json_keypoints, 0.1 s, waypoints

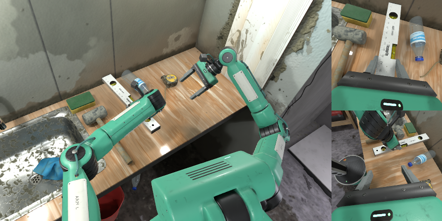R 546 -411 1132, 22 64 -73, 98 -15 16, 85. L 681 -229 989, 63 6 -77, 8 -100 -1, 50. Camera 38 177 1925, 45 -43 -78, -59 -80 10
{"right": {"points": [519.9, -488.4, 1219.7, 494.9, -403.4, 1123.3, 597.2, -419.2, 1139.7]}, "left": {"points": [605.1, -235.7, 1081.9, 684.0, -263.4, 989.2, 678.4, -194.1, 989.8]}}

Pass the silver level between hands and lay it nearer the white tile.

{"right": {"points": [519.3, -489.0, 1219.0, 494.5, -404.1, 1122.5, 596.7, -420.0, 1139.1]}, "left": {"points": [591.7, -219.9, 1118.4, 664.4, -256.7, 1025.5, 672.1, -197.7, 1027.2]}}
